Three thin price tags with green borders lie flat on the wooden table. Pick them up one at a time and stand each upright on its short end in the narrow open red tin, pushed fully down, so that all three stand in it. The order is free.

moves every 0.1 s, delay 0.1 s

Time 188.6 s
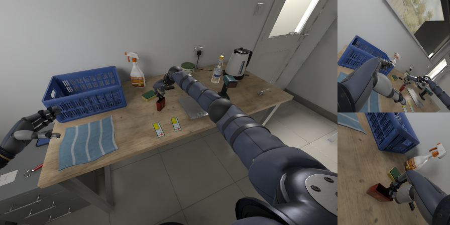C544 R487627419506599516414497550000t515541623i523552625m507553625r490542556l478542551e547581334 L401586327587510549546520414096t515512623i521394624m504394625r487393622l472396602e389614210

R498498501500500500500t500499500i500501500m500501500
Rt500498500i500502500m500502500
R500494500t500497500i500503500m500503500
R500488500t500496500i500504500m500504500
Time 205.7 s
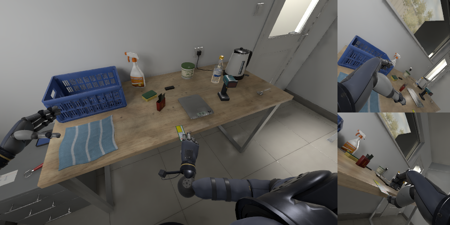C544 R521645346514554583508416553026t515526625i524567625m506567625r490540566l478540559e591623280 L401586327587510549546520414096t515512623i521394624m504394625r487393622l472396602e389614210

R493511508505502500500
R493507508
R496503505
hold
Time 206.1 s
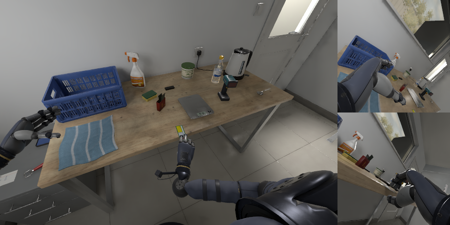C544 R519648349516550585509413549026t515526625i524567625m506567625r490540566l478540559e586625280 L401586327587510549546520414096t515512623i521394624m504394625r487393622l472396602e389614210

R500500500
hold
Rt500505499i500497500m500496500
R499500501500501500500t500506499i500496500
R498500502500502500500t500505500m500495500
R498500504500504500500t500503500i500496500m500495500
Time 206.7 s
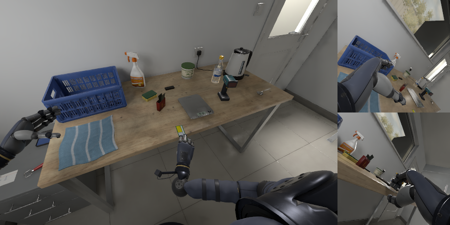C544 R518648350516550585510413549018t515530624i524564625m506564625r490540566l478540559e585626280 L401586327587510549546520414096t515512623i521394624m504394625r487393622l472396602e389614210

R497500505500505500500t500503500i500496500m500495500
R497499504500504500500t500504500i500496500m500495500
R498499503i500496500m500495500
R499500501500501500500t500504500i500496500m500495500
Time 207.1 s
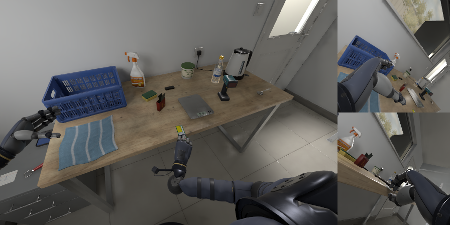C544 R518648351521550584512413548011t515533624i524560625m506558625r490540566l478540559e581628281 L401586327587510549546520414096t515512623i521394624m504394625r487393622l472396602e389614210

Rt500504500i500496500m500495500
Rt500504500i500495500m500495500
R500499500t500499500i500495500m500500499
R500496501i500495500
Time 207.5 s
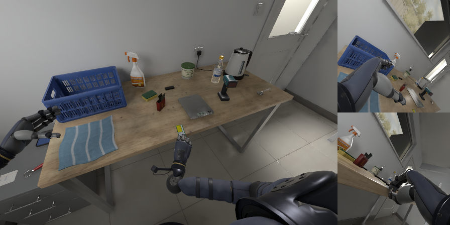C544 R517648351522550584513413548004t515536625i524555625m507555626r490540566l478540559e580628281 L401586327587510549546520414096t515512623i521394624m504394625r487393622l472396602e389614210

R500491502t500505498i499499499m499496498
R499483503t500511497i499499499m499494499r500500498l501500499
R497475506499499499500t501514496i499497498m499493498r500500497l501500497e504494510
R494470511497496497500t501510497i499495498e506491516
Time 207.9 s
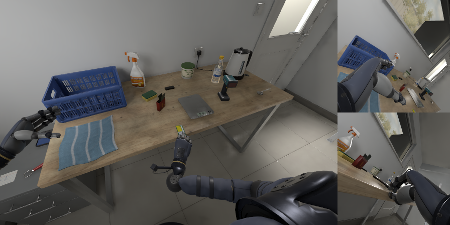C544 R517644352522550584513413548000t515538624i523553625m506552625r490540566l478540559e581627281 L401586327587510549546520414096t515512623i521394624m504394625r487393622l472396602e389614210

R492468517495493495500i499493497m500495497r500500497e508489518
R490467522493491493500r500500497l501500498e508487521
R488466525492489492500i498495498l501501498e508483525
R487465526492488491500r500500497l500501498
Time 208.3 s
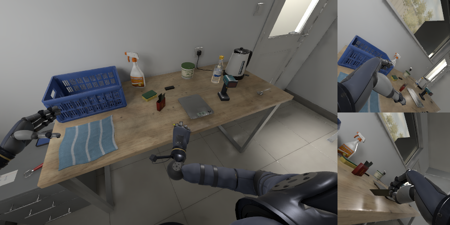C544 R513630359518555582502417555000t516540623i524552625m506551625r490540562l479540556e584623289 L401586327587510549546520414096t515512623i521394624m504394625r487393622l472396602e389614210

R487466527492488491500
R487468527491488491500i499495498r500501497l500500498
R487471526491488491500
R488475524491487492500t500507498r500501498l500501498e503475527
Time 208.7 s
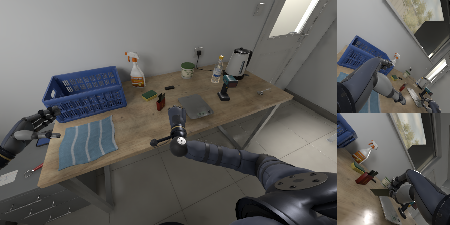C544 R507616371512563577479426564000t515540623i523553625m506551625r490540559l479541554e586614301 L401586327587510549546520414096t515512623i521394624m504394625r487393622l472396602e389614210

R489479524491487492500e503473525
R489482523491488491500e500475523
R489484523491488491500m499494497r499501499l500501499e498475522
R489485523491488492500
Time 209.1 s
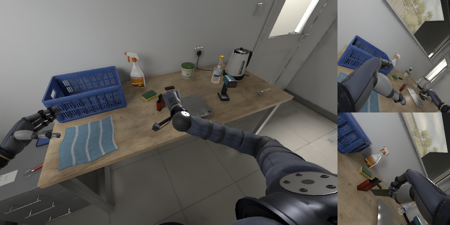C544 R502606381508572569458440567000t515540624i523553625m506551625r490541557l478541552e586604312 L401586327587510549546521414096t515512623i521394624m504394625r487393622l472396602e389614210

R489484523491488492500
R489484523491488491500r500502499
R489484523491488491500
R489485523491488492500
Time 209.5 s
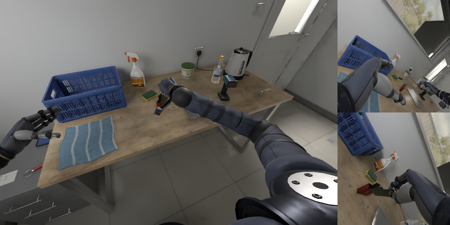C544 R496600391507580560438456565000t515540624i523553625m505551625r490542556l478542551e583593322 L401586327587510549546520414096t515512623i521394624m504394625r487393622l472396602e389614210

R489485523491488492500
R488486524491488492500
R487489524491488492500
R487494524492489492500
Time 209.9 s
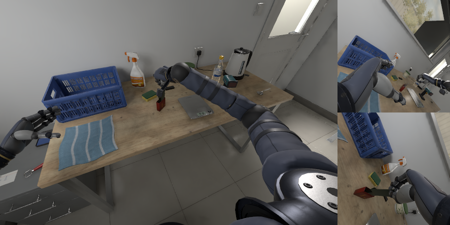C544 R491593401508586550422474557000t515540624i523553625m505551625r490543556l478542551e575582330 L401586327587510549546520414096t515512623i521394624m504394625r487393622l472396602e389614210

R488498523493490493500
R490500518495493495500
R494501511497495497500
R498501505
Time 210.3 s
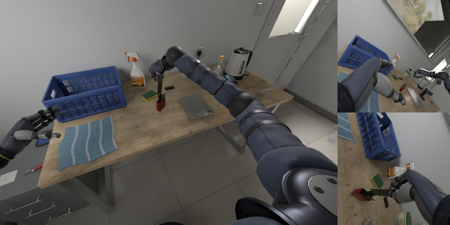C544 R486592411510590541413488547000t515540624i523553625m505551625r490543556l478542551e563575335 L401586327587510549546520414096t515512623i521394624m504394625r487393622l472396602e389614210

R500500501
hold
hold
R499500499501498497500
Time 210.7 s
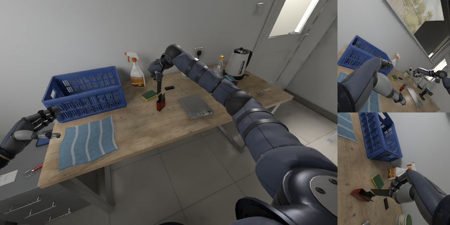C544 R485592412510591541411490545000t515540624i523553625m505551625r490543556l478542551e561574335 L401586327587510549546520414096t515512623i521394624m504394625r487393622l472396602e389614210

R498501498502495495500
R498505497503494494500
R498511497503495494500t499507498i500496499
R499519498502497496500
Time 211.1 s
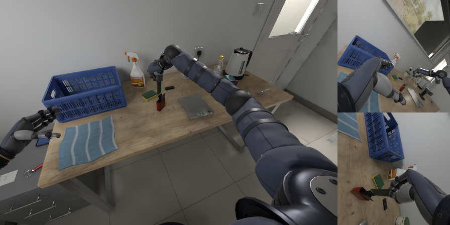C544 R485593411514589544408494540000t515540624i523553625m505551625r490543556l478542551e561574335 L401586327587510549546520414096t515512623i521394624m504394625r487393622l472396602e389614210

R500524499
R501527499
R500526499500500501500
R500527498e505510496
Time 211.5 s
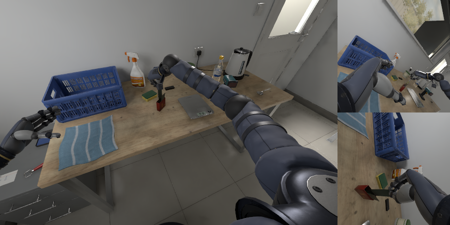C544 R485603411516587546407497537000t515540624i524553625m505551625r490543556l478542551e561578334 L401586327587510549546520414096t515512623i521394624m504394625r487393622l472396602e389614210

R501527498501500501500
R501525498501500502500
R500524497501500502500
R500520498
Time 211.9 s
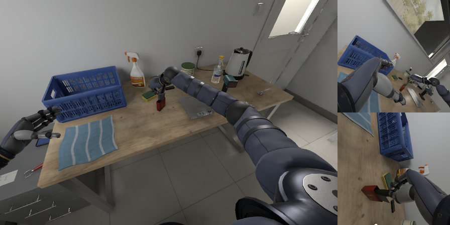C544 R485615410514587546407495537000t515540624i524553625m505551625r490543556l478542551e563583332 L401586327587510549546520414096t515512623i521394624m504394625r487393622l472396602e389614210

R501515499
R500510499
R500506500
hold
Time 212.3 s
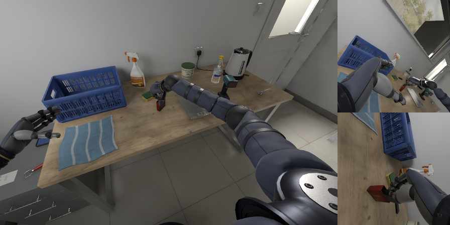C544 R485622410513587547407494537000t515540624i524553625m505551625r490543556l478542551e564587331 L401586327587510549546520414096t515512623i521394624m504394625r487393622l472396602e389614210

hold
hold
R500500499t500504499i499498499m500497498
R499499499t501500500i500499500m500499500
R499499499t500498500i500502500m500502500
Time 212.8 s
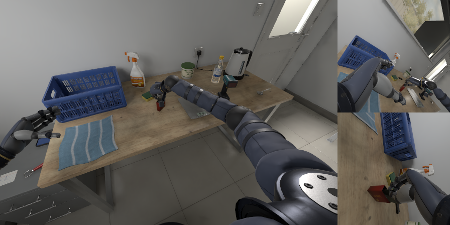C544 R485622410513587547407494537000t515540624i524553625m506551625r490543556l478542551e564587331 L401586327587510549546520414096t515512623i521394624m504394625r487393622l472396602e389614210

R499498499t500497500i500503500m500503500
R500494499t499496500i500504500m500504500
R500488499t500492500i500509500m500510500r500499502l500499501
R501479499t500485500i500516500m500517500r500496504l501498505
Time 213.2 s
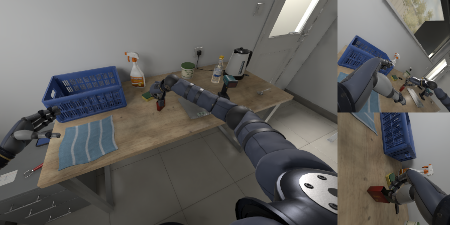C544 R485621409513587547407494537005t515536624i524556625m506555625r490543556l478542551e564586331 L401586327587510549546520414096t515512623i521394624m504394625r487393622l472396602e389614210

R501472498500501501500t500480500i500520500m500520500r500499505l500499503
R503472493500503504500t500485500m501516500r500499503l501498505
R506475487499506506500r500501504l500500503
R510481480498509509500i500503500
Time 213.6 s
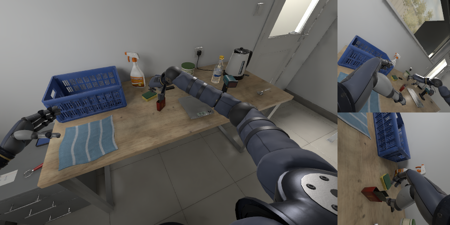C544 R486608406511588546410489542046t515516624i524577625m506577625r490541561l478540556e568583331 L401586327587510549546520414096t515512623i521394624m504394625r487393622l472396602e389614210

R513485475498512511500r500501503l500500502
R513488472498513512500r500500502
R513488472498513512500e524505489
R513488473498512512500r500499501l501500501
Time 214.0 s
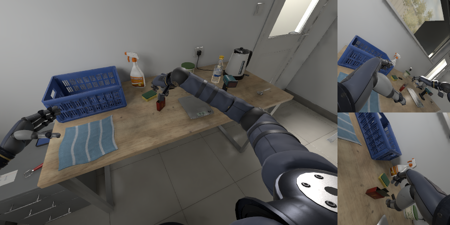C544 R490603395504590543421477556048t515515624i524578625m507578625r490542564l478540558e576586328 L401586327587510549546520414096t515512623i521394624m504394625r487393622l472396602e389614210

R511489476498511511500r500499501
R508493482498509508500l501499501
R505495488498506505500r500499501
R503498494499503502500
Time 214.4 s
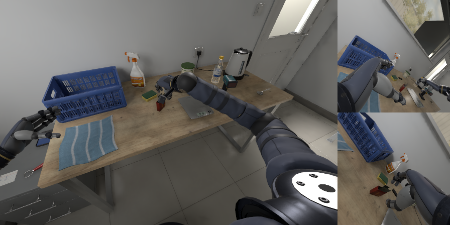C544 R495599386496591541434467568048t515515624i524578625m507578625r490540565l479539559e584588324 L401586327587510549546520414096t515512623i521394624m504394625r487393622l472396602e389614210

hold
hold
hold
hold
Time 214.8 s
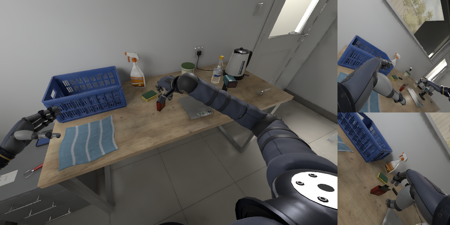C544 R495599385496591540436467569048t515515624i524578625m507578625r490540566l479539560e585588323 L401586327587510549546520414096t515512623i521394624m504394625r487393622l472396602e389614210

hold
hold
hold
hold
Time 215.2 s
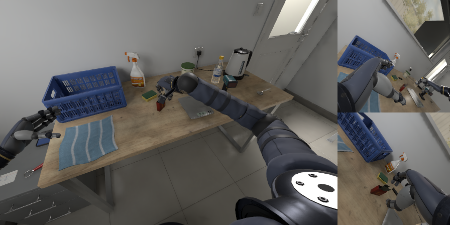C544 R495599385496592540435467569048t515515624i524578625m507578625r490540566l479539560e585588323 L401586327587510549546520414096t515512623i521394624m504394625r487393622l472396602e389614210

done
